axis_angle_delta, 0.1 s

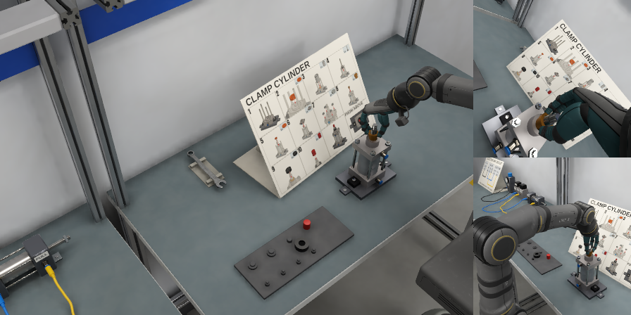R 461 82 179, -7 -1 -100, 97 25 -7, 18, tips 11 22 104, 20 53 105, 5 53 105. Base. Camera -191 990 1220, 56 -40 -72, -61 -79 -3

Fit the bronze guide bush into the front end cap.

position: 0.0 0.0 0.0; rotation: 0.10 -1.00 0.00 1.0; gripper: 0.3; thumb: 0.2 1.8 -0.5; index: -0.1 -1.0 -0.3; middle: 0.0 -0.7 -0.3
base: 0.0 0.0 0.0
